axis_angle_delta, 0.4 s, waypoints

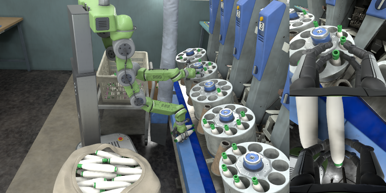R 482 -248 472, 17 5 -98, 31 -95 0, 33, tips 18 -26 146, 18 23 146, -18 23 146, -18 -24 146. L 678 -69 888, 94 31 -16, 34 -91 23, 26, tips 18 21 145, 18 -21 146, -18 -23 146, -18 23 147. Base. Camera -262 -1367 1566, 33 80 -50, 93 -36 3

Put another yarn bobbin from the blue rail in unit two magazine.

right position: 0.0 0.0 0.0; rotation: -0.49 0.76 -0.43 0.1; gripper: 1.8; thumb: 0.0 1.8 -0.6; index: 0.0 -2.2 -0.9; middle: 0.0 -2.4 -1.0; ring: 0.0 2.3 -0.9
left position: 0.0 0.0 -0.1; rotation: 0.66 0.75 0.05 0.1; gripper: 3.6; thumb: 0.0 0.4 0.0; index: 0.0 -0.5 0.1; middle: 0.0 -0.3 0.0; ring: 0.0 0.3 0.0
base: 0.0 0.0 0.0
